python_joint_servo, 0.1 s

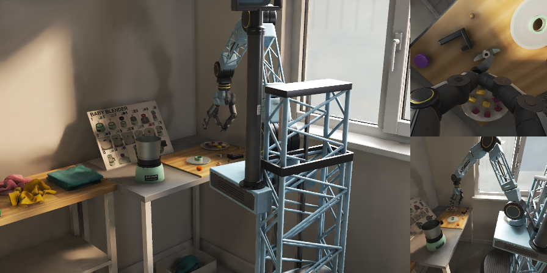R joints 18 25 5 104 -3 52 -74, 675 -159 187, 0 -1 -100, 47 88 -1, 0, tips 0 -11 176, 30 94 176, 0 9 179, -30 95 176. Torso joints 440. Base. Camera -1301 1128 776, 83 -49 -27, -51 -86 0
arm.servo_j([0.319, 0.430, 0.087, 1.813, -0.054, 0.899, -1.291])
arm.gripper.move(0.000)
arm.move_thumb(0.000, -0.011, 0.176)
arm.move_index(0.030, 0.094, 0.176)
arm.move_middle(0.000, 0.009, 0.179)
arm.move_ring(-0.030, 0.095, 0.176)
torso.move(0.440)
base.move(0.000, 0.000, 0.000)

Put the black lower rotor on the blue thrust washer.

arm.servo_j([0.228, 0.381, 0.089, 1.861, -0.048, 0.904, -1.122])
arm.move_thumb(0.000, 0.011, 0.163)
arm.move_index(0.030, 0.094, 0.177)
arm.move_middle(0.000, -0.027, 0.157)
